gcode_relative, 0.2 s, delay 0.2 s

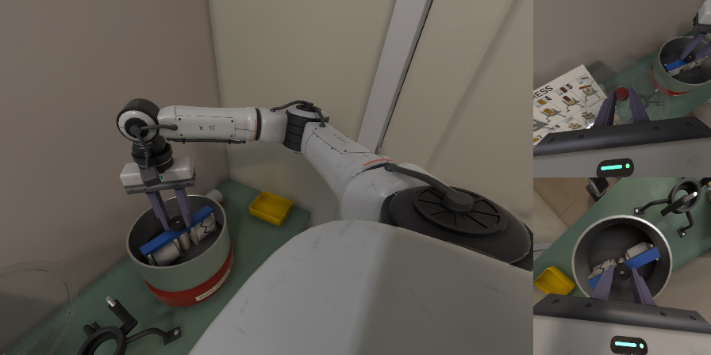R 489 -270 192, 0 0 -100, 73 69 0, 37. L 471 46 317, 54 -26 -80, -43 -90 0, 28. Base. Camera 116 -75 597, 41 -68 -60, -86 -52 0

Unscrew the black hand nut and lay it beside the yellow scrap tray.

T1 G91 G1 X0.1 Y0.1 Z0.0 A-0.3 B0.2 C23.6 S27.8
T2 G91 G1 X0.0 Y0.0 Z0.0 A0.0 B0.0 C0.0 S0.0
